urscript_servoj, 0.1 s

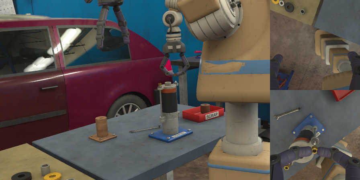R joints 124 39 -114 131 -71 17 -22, 303 -253 242, 0 1 -100, -93 -38 0, 7, tips 0 -13 129, 0 10 130. L joints 159 28 -122 115 -71 54 -102, 301 239 426, 0 0 -100, 0 -100 0, 126, tips 0 75 146, 0 -74 147. Torso joints 561. Base. Camera -159 1047 470, 44 -88 -19, -90 -43 -7
servoj([2.1585, 0.6746, -1.9932, 2.2899, -1.2384, 0.3036, -0.3848]) # right
rq_move(242) # right
set_thumb([0.000, -0.013, 0.129]) # right
set_index([0.000, 0.010, 0.130]) # right
servoj([2.7715, 0.4954, -2.1375, 2.0075, -1.2413, 0.9484, -1.7741]) # left
rq_move(0) # left
set_thumb([0.000, 0.075, 0.146]) # left
set_index([0.000, -0.074, 0.147]) # left
set_torso([0.561])
set_base([0.000, 0.000, 0.0000])

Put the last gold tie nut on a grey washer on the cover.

servoj([2.1407, 0.6733, -1.9986, 2.2943, -1.2325, 0.2815, -0.3795]) # right
rq_move(255) # right
set_thumb([0.000, -0.011, 0.128]) # right
set_index([0.000, 0.006, 0.127]) # right
set_base([0.000, 0.000, -0.0001])
